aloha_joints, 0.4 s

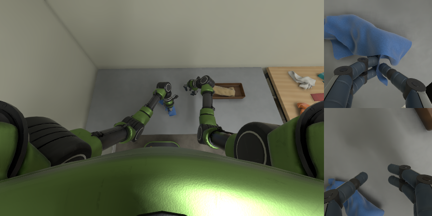R joints 9 9 79 40 -70 102, 574 -230 932, 10 0 -99, -51 -86 -6, 35, tips 0 -27 145, 12 25 147, -12 25 146. L joints -30 16 66 33 -99 60, 446 -49 900, 6 0 -100, -86 -51 -5, 1, tips 0 10 146, 12 -8 147, -12 -8 147. Torso joints 822. Base. Head 0 69. Camera 90 -1 1802, 36 0 -93, 0 -100 0
[-0.515, 0.280, 1.146, 0.573, -1.733, 1.045, 0.00, 0.000, 0.010, 0.146, 0.012, -0.008, 0.147, -0.012, -0.008, 0.147, 0.159, 0.158, 1.380, 0.707, -1.219, 1.780, 0.27, 0.000, -0.027, 0.145, 0.012, 0.025, 0.147, -0.012, 0.025, 0.146, 0.822, 0.000, 0.000, 0.000, 0.000, 1.200]

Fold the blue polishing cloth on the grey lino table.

[-0.550, 0.233, 1.352, 0.554, -1.789, 1.136, 0.00, 0.000, -0.001, 0.141, 0.012, 0.001, 0.144, -0.012, 0.001, 0.144, 0.159, 0.158, 1.380, 0.707, -1.219, 1.780, 0.28, 0.000, -0.027, 0.145, 0.012, 0.025, 0.147, -0.012, 0.025, 0.146, 0.822, 0.000, 0.000, 0.000, 0.002, 1.200]
